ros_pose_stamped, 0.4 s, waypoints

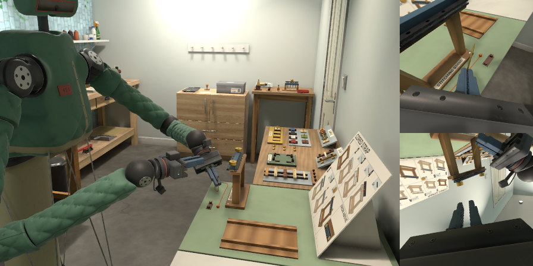R 707 -156 193, 70 71 1, -71 70 0, 14. L 746 -9 55, 55 -60 -58, -83 -48 -29, 2. Base. Camera 961 -1216 597, -22 94 -27, 97 23 1
right_pose: {position: {x: 0.7072, y: -0.1555, z: 0.1933}, orientation: {x: -0.270, y: 0.651, z: 0.273, w: 0.655}}
right_gripper: {position: 0.0137}
left_pose: {position: {x: 0.7457, y: -0.0089, z: 0.0546}, orientation: {x: 0.735, y: -0.501, z: 0.445, w: 0.104}}
left_gripper: {position: 0.0019}
base: {forward: 0.0000, left: 0.0000, turn_left: 0.000}

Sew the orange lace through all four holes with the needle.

right_pose: {position: {x: 0.7392, y: -0.0698, z: 0.1831}, orientation: {x: -0.270, y: 0.651, z: 0.273, w: 0.655}}
left_pose: {position: {x: 0.7513, y: 0.0286, z: 0.0610}, orientation: {x: 0.691, y: -0.346, z: 0.595, w: 0.222}}
left_gripper: {position: 0.0002}
base: {forward: -0.0001, left: 0.0001, turn_left: 0.001}
